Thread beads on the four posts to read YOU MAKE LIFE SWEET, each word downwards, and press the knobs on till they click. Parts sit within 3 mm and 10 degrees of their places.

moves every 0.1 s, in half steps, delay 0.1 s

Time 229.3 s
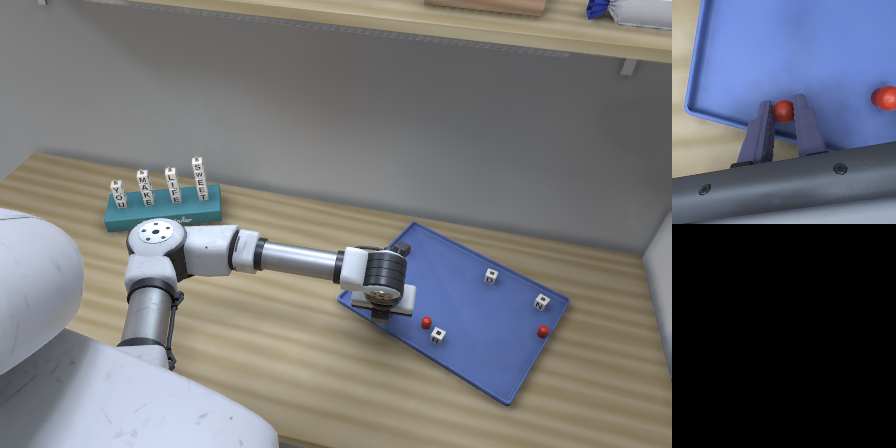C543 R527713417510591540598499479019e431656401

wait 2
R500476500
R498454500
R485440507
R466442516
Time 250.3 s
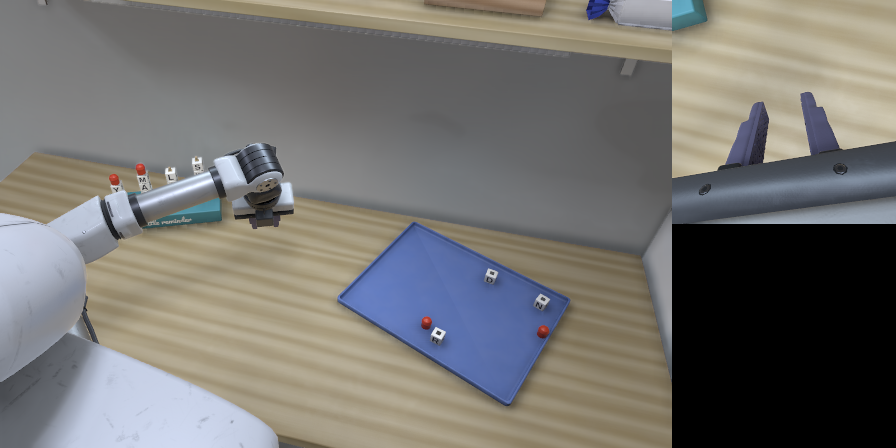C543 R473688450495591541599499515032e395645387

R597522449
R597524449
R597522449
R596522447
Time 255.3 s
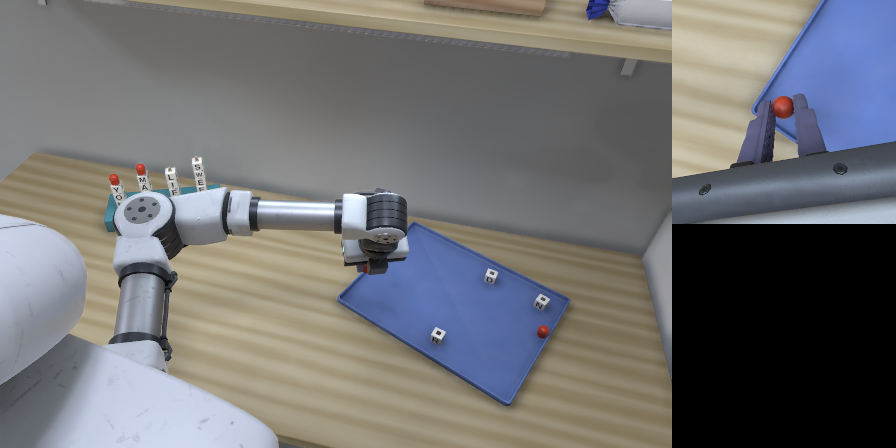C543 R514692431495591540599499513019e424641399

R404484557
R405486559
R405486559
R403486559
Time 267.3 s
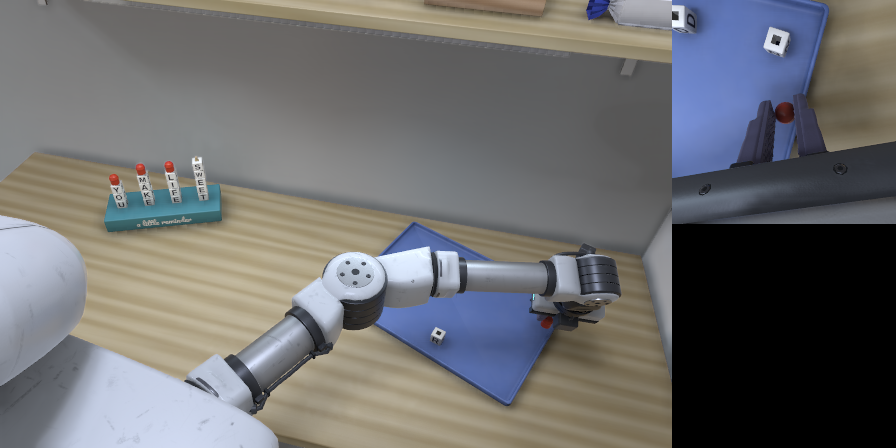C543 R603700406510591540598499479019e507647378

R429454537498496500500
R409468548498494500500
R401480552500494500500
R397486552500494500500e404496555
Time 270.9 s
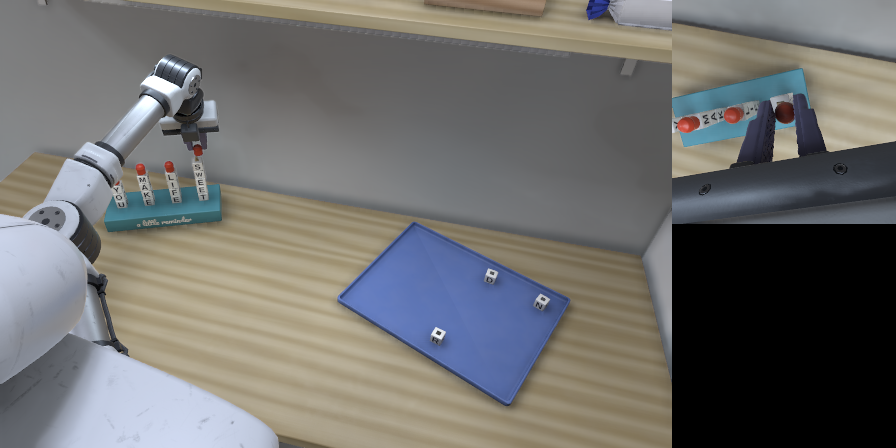C543 R427669498494591541599500515019e402637390

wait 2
R500500500
hold
R500504500
R502514500
R500520500
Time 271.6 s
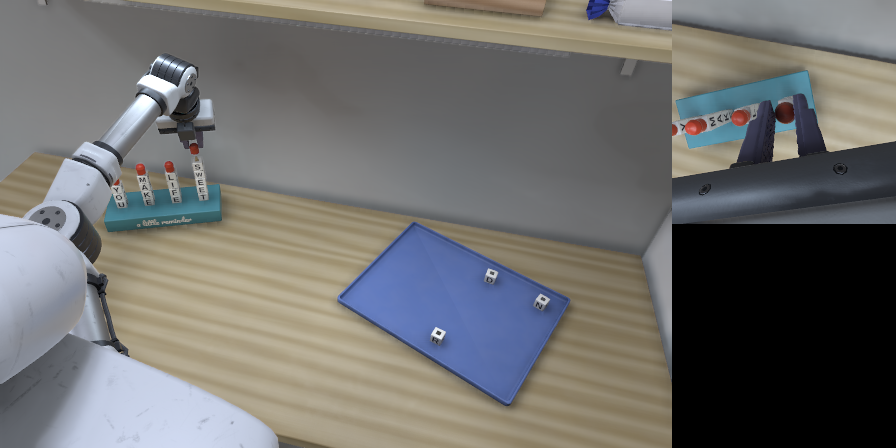C543 R426670498494591541599500515019e402637390

R500518500
R500516500
R500514500
R500516502
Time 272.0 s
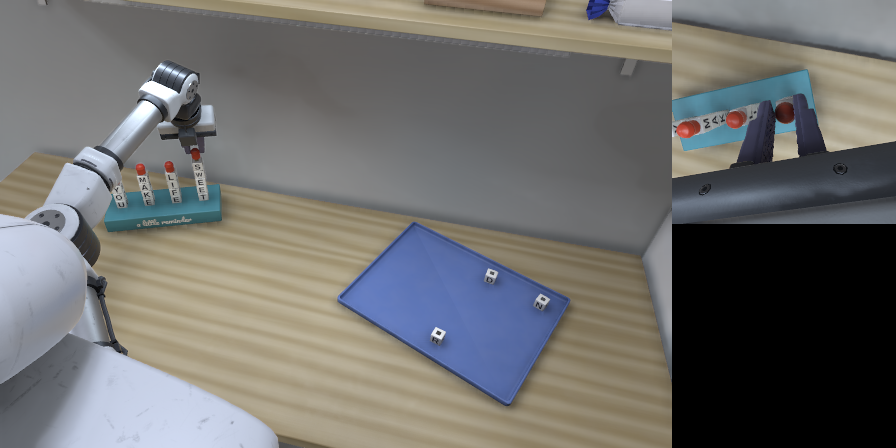C543 R426673498494591541599500515019e401639390

R500516502
R500522502
R498530502
R499532504
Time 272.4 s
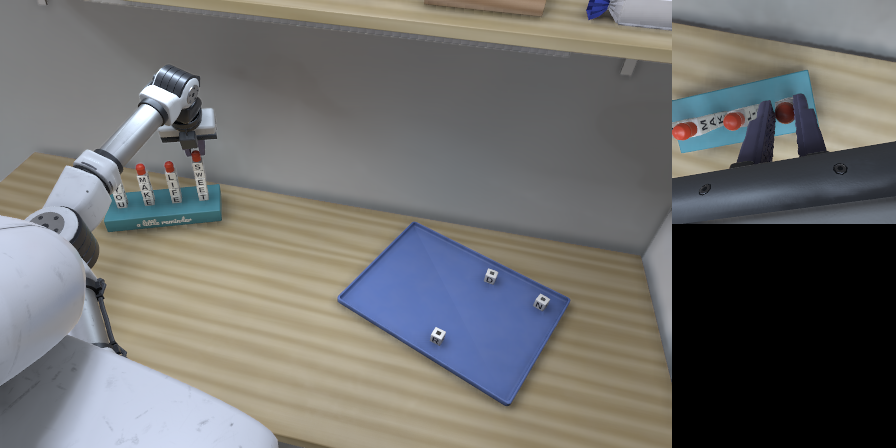C543 R426674498494590542599500515019e401640390

hold
R501522504
R501520504498500498500
hold
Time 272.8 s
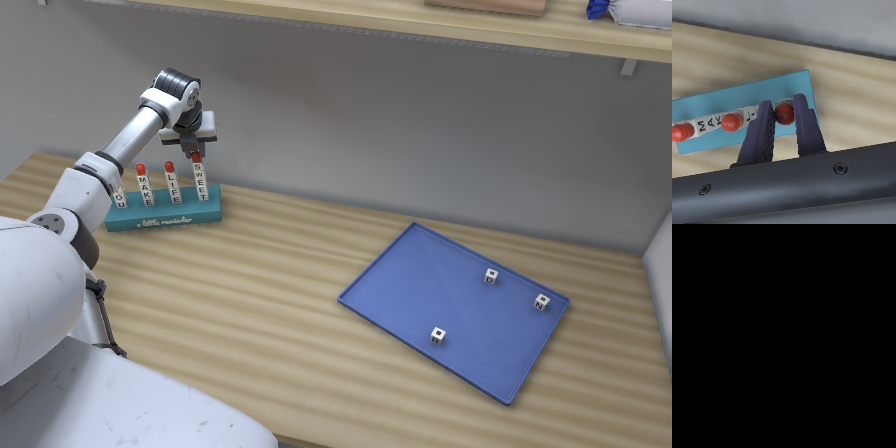C543 R426676498494591542599499515019e401640390

R500518502
R500510502
R500504502
R500498502
R500496500
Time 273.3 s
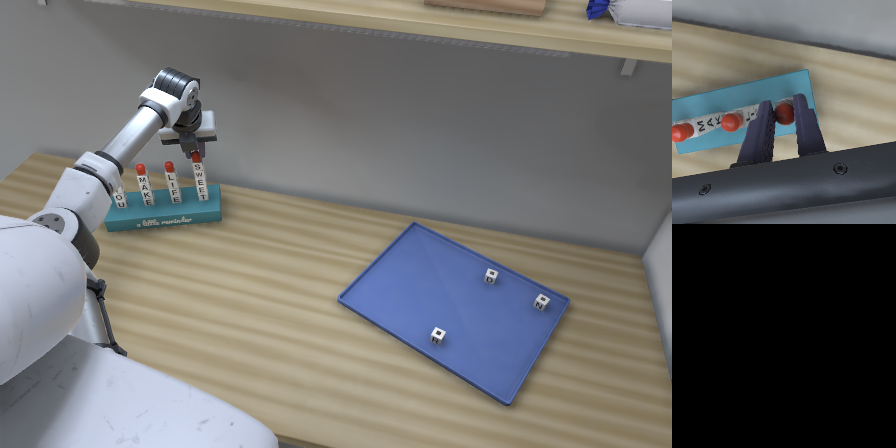C543 R426676498494591541599499515019e401640390

hold
R500496500
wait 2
R500496500500500500513
hold
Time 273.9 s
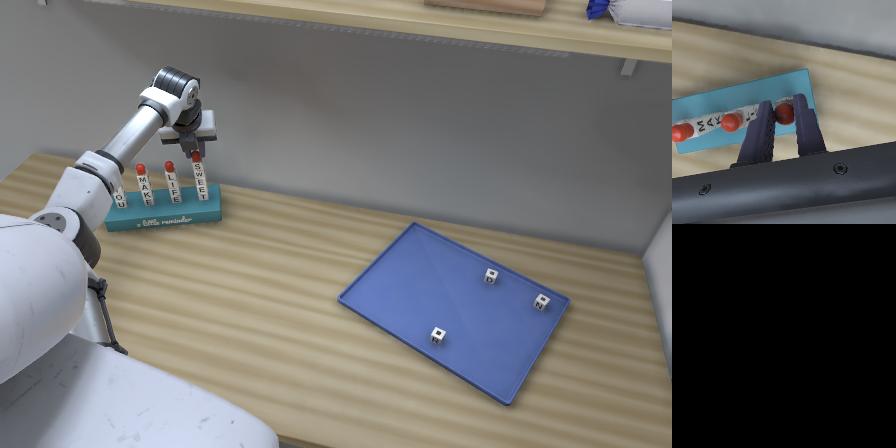C543 R426676498494591541599499516019e401640390

hold
hold
hold
hold
hold
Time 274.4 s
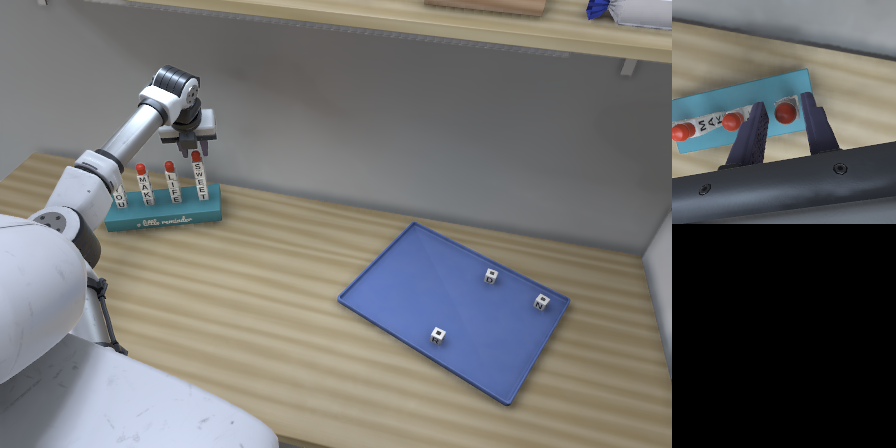C543 R426675498494591541599499516032e401640390

hold
R500478500
R504458497
R515450483
R528460465
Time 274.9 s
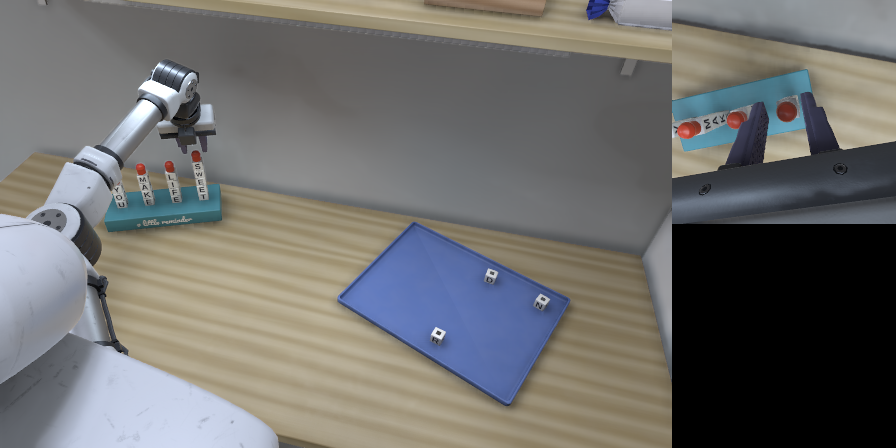C543 R427669497494591541599499515032e402636390

R547472441e468488477
R564482422e461494472
R570492413e463496474
R570496413500500500500
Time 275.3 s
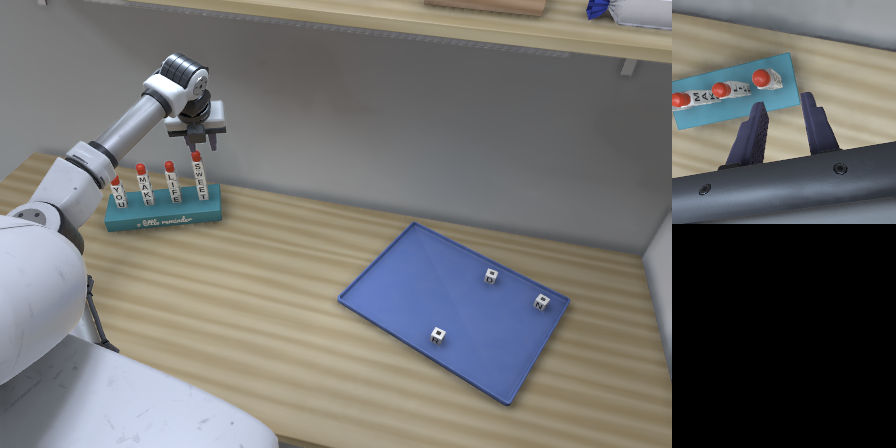C543 R437664485494591542599499515032e395634384

R562500424
R550500439
R537500455
R525500469
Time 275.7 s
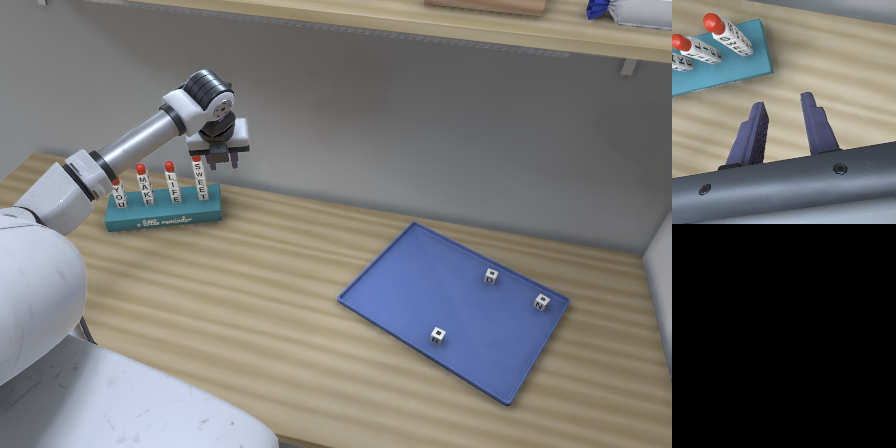C543 R449664470494591542599499515032e391633382

hold
R503500495
hold
hold
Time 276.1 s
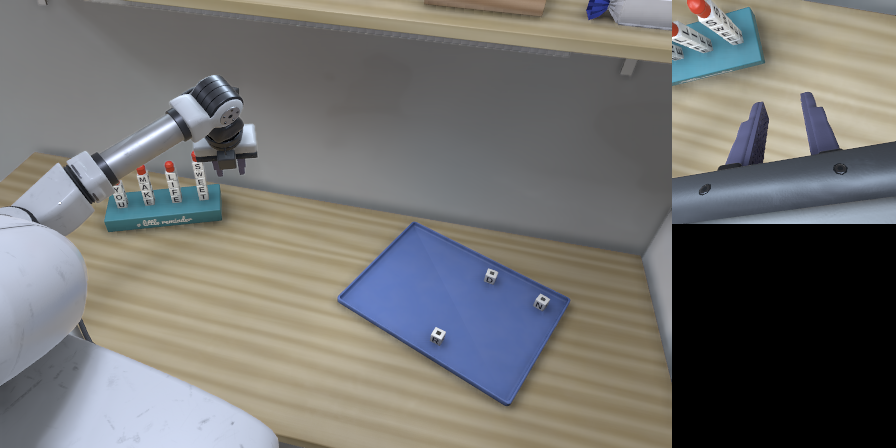C543 R451664467494591541599499515032e391632381

hold
hold
hold
hold
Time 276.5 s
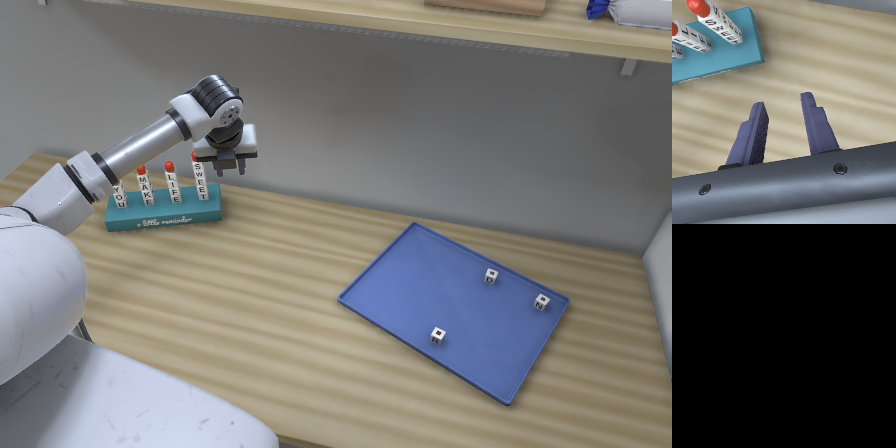C543 R451664467494591541599499515032e391632381

hold
hold
hold
hold
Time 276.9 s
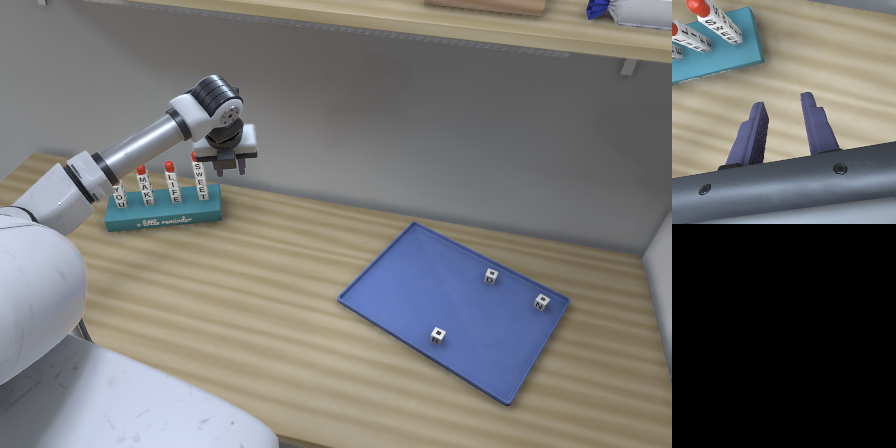C543 R451664467494591541599499515032e391632381

done
